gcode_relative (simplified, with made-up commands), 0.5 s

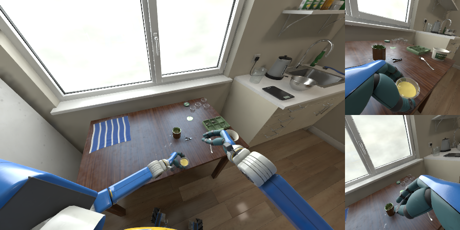R 472 -69 341, 28 77 -57, 94 -34 0, 6, tips 15 36 125, 21 57 126, 4 57 126. L 479 14 41, 10 -75 -66, -99 -14 0, 46, tips 15 -15 124, 21 -77 126, 4 -75 126. Base. Head 12 43. Camera 134 16 781, 71 15 -68, 20 -98 0

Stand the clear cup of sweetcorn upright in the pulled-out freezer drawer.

T2 G91 G1 X0.2 Y0.0 Z17.7 A0.0 B0.0 C0.0 S28.9
T2 M100 (thumb) 0.0 -7.4 -0.8
T2 M100 (index) 0.0 3.6 -0.5
T2 M100 (middle) 0.0 0.6 -0.5
